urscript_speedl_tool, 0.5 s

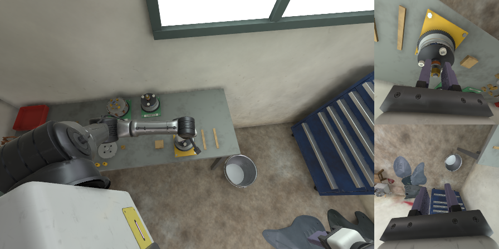R 329 471 -108, 0 100 1, -44 -1 90, 35. L -11 779 287, -5 99 11, -93 0 -37, 25. Base. Head 54 65. Camera 899, 0 91 42, 100 0 0

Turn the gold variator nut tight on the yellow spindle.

speedl(in_tool([0.000, 0.000, 0.000, 0.00, 0.00, 0.00]), a=5) # right
rq_move(160) # right
speedl(in_tool([-0.028, -0.001, 0.008, 0.00, 0.23, 0.00]), a=5) # left
rq_move(186) # left
set_base([0.000, 0.000, 0.000])
set_head([0.00, 0.00])
